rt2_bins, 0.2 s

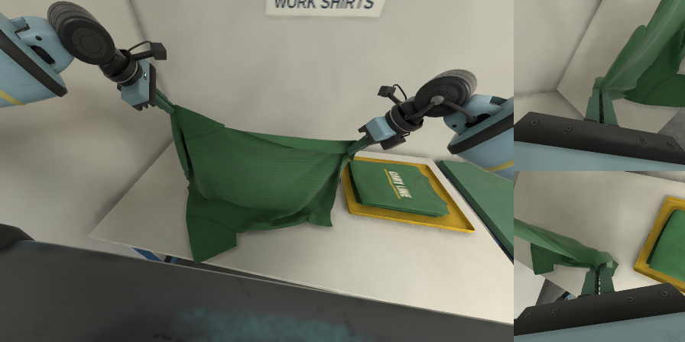R 532 -204 325, 29 35 -89, 55 -82 -14, 4. L 531 331 413, 52 -13 -85, -84 -29 -47, 3. Base. Head 9 46. Camera 104 12 635, 69 11 -72, 15 -99 0

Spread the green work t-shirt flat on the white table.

0 127 128 128 128 128 128 244 128 128 129 128 128 128 245 128 128 128 128 128
